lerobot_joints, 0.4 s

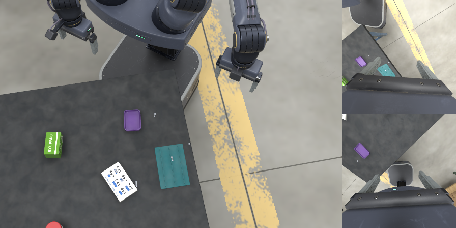R joints -42 32 -9 76 -12 84 36, 446 -2 250, 0 0 -100, 0 -100 0, 110. L joints 29 5 -2 76 -17 89 -30, 344 498 275, -2 0 -100, -5 100 0, 103. Torso joints 466. Camera 995 586 1383, -38 -17 -91, -47 88 3
{"right_j1.pos": -42.2, "right_j2.pos": 32.2, "right_j3.pos": -9.5, "right_j4.pos": 75.6, "right_j5.pos": -11.6, "right_j6.pos": 84.0, "right_j7.pos": 36.1, "right_grip.pos": 100, "left_j1.pos": 29.5, "left_j2.pos": 4.6, "left_j3.pos": -1.9, "left_j4.pos": 76.4, "left_j5.pos": -17.4, "left_j6.pos": 89.1, "left_j7.pos": -29.8, "left_grip.pos": 94, "t1.pos": 465.5}

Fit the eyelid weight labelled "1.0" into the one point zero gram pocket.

{"right_j1.pos": -42.2, "right_j2.pos": 32.1, "right_j3.pos": -9.5, "right_j4.pos": 75.9, "right_j5.pos": -11.6, "right_j6.pos": 83.9, "right_j7.pos": 36.1, "right_grip.pos": 100, "left_j1.pos": 25.6, "left_j2.pos": 8.4, "left_j3.pos": -1.1, "left_j4.pos": 79.6, "left_j5.pos": -18.9, "left_j6.pos": 89.9, "left_j7.pos": -8.5, "left_grip.pos": 31, "t1.pos": 465.5}
